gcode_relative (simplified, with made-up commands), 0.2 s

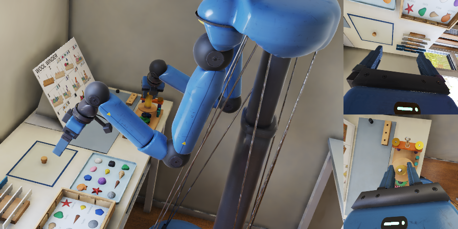R 348 -349 145, 19 -50 -85, -94 -34 -1, 35. L 482 285 248, 43 0 -90, 0 100 0, 94. Base. Camera 31 1371 1071, 10 -86 -50, -97 -20 15

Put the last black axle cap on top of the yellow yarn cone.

T1 G91 G1 X0.1 Y0.0 Z13.8 A0.0 B0.0 C0.0 S40.7
